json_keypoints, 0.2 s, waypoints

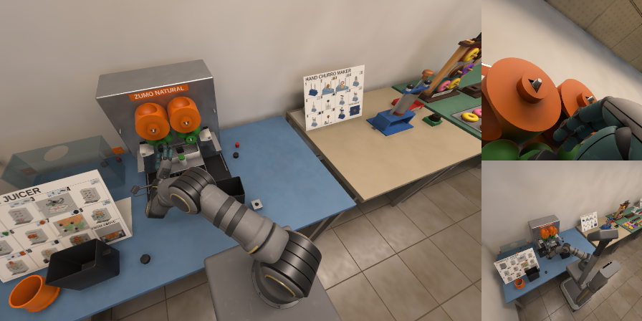R 581 240 244, 100 0 0, 0 -69 72, 42, tips 12 12 104, 18 67 105, 3 66 105. Base. Camera 12 132 784, 60 -23 -77, -36 -93 0
{"arm": {"points": [461.2, 240.0, 243.7, 581.1, 261.8, 221.1, 581.2, 218.9, 265.9], "thumb": [12.3, 12.0, 104.4], "index": [18.1, 66.9, 105.3], "middle": [3.0, 66.4, 105.2]}, "base": [0.0, 0.0, 0.000]}

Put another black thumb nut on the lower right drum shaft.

{"arm": {"points": [450.8, 240.0, 243.1, 570.7, 261.7, 220.7, 570.8, 218.7, 265.6], "thumb": [12.3, 11.3, 104.4], "index": [18.0, 66.8, 105.3], "middle": [3.0, 66.5, 105.2]}, "base": [-0.1, 0.1, 0.000]}
